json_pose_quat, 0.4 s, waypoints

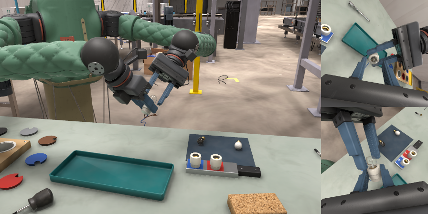R 926 -63 1011, -2 63 -77, 97 19 13, 29. L 915 -38 1035, 25 -75 -62, -51 -64 58, 40. Camera 1509 -431 1292, -76 53 -38, 58 82 -1
{"right": {"position": [0.926, -0.063, 1.011], "rotation": [0.217, -0.584, -0.739, -0.256], "gripper": 0.029}, "left": {"position": [0.915, -0.038, 1.035], "rotation": [0.377, 0.878, -0.193, 0.223], "gripper": 0.040}}

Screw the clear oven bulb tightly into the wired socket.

{"right": {"position": [0.929, -0.068, 1.010], "rotation": [0.204, -0.583, -0.748, -0.244], "gripper": 0.000}, "left": {"position": [0.904, -0.007, 1.060], "rotation": [0.375, 0.879, -0.195, 0.222]}}
